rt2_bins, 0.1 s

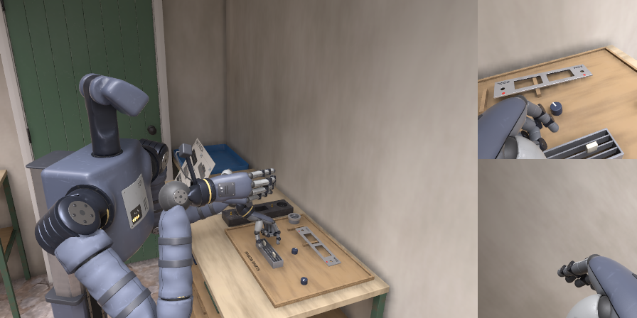R 432 17 508, 21 97 -14, 98 -19 11, 96, tips 15 -12 123, 21 106 124, 4 106 125, -13 107 122, -28 104 102. L 461 382 66, 25 -41 -88, -85 -52 0, 39, tips 15 -10 124, 15 -84 125, 6 -44 75, -10 -40 66, -22 -39 60. Base. Camera 555 -852 871, -16 92 -35, 98 17 0

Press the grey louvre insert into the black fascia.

0 128 128 128 128 128 128 0 128 128 128 128 128 128 128 128 128 128 128 128 128 128 128 128 128 122 128 128 128 168 128 127 128 128 130 128 128 128 128 128 128 128 128 128 128 128 128 128
